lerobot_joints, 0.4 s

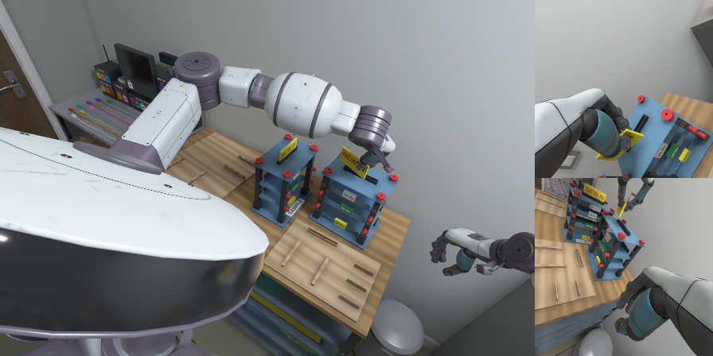R joints 117 56 -110 96 107 -42 -22, 753 -244 195, 0 0 -100, 60 80 1, 19, tips 22 39 153, 34 78 155, 9 78 154. L joints 122 34 -100 103 56 -81 58, 787 84 337, 12 33 -94, -98 17 -7, 0, tips 21 -47 153, 33 -67 155, 9 -68 154. Torso joints 513. Base. Camera 68 -180 890, 54 51 -67, 72 -69 5
{"right_j1.pos": 117.5, "right_j2.pos": 56.0, "right_j3.pos": -109.6, "right_j4.pos": 95.6, "right_j5.pos": 107.3, "right_j6.pos": -42.1, "right_j7.pos": -21.7, "right_grip.pos": 16, "right_thumb_x.pos": 21.6, "right_thumb_y.pos": 38.8, "right_thumb_z.pos": 153.3, "right_index_x.pos": 33.6, "right_index_y.pos": 77.6, "right_index_z.pos": 154.7, "right_middle_x.pos": 9.4, "right_middle_y.pos": 78.0, "right_middle_z.pos": 154.4, "left_j1.pos": 122.5, "left_j2.pos": 33.6, "left_j3.pos": -99.7, "left_j4.pos": 103.1, "left_j5.pos": 55.9, "left_j6.pos": -80.9, "left_j7.pos": 57.7, "left_grip.pos": 0, "left_thumb_x.pos": 20.8, "left_thumb_y.pos": -46.8, "left_thumb_z.pos": 153.2, "left_index_x.pos": 32.6, "left_index_y.pos": -66.5, "left_index_z.pos": 154.6, "left_middle_x.pos": 8.9, "left_middle_y.pos": -68.1, "left_middle_z.pos": 154.1, "t1.pos": 513.2, "forward.pos": 0.0, "left.pos": 0.0, "turn_left.pos": 0.0}

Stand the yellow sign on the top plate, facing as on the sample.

{"right_j1.pos": 117.6, "right_j2.pos": 56.1, "right_j3.pos": -109.5, "right_j4.pos": 95.7, "right_j5.pos": 107.2, "right_j6.pos": -42.1, "right_j7.pos": -21.7, "right_grip.pos": 16, "right_thumb_x.pos": 21.6, "right_thumb_y.pos": 38.9, "right_thumb_z.pos": 153.3, "right_index_x.pos": 33.5, "right_index_y.pos": 78.2, "right_index_z.pos": 154.8, "right_middle_x.pos": 9.4, "right_middle_y.pos": 77.7, "right_middle_z.pos": 154.4, "left_j1.pos": 120.8, "left_j2.pos": 25.1, "left_j3.pos": -99.5, "left_j4.pos": 90.4, "left_j5.pos": 57.3, "left_j6.pos": -88.9, "left_j7.pos": 66.2, "left_grip.pos": 0, "left_thumb_x.pos": 24.3, "left_thumb_y.pos": -67.9, "left_thumb_z.pos": 145.9, "left_index_x.pos": 30.2, "left_index_y.pos": -53.2, "left_index_z.pos": 149.1, "left_middle_x.pos": 8.0, "left_middle_y.pos": -58.4, "left_middle_z.pos": 149.2, "t1.pos": 513.1, "forward.pos": 0.0, "left.pos": 0.1, "turn_left.pos": 0.0}
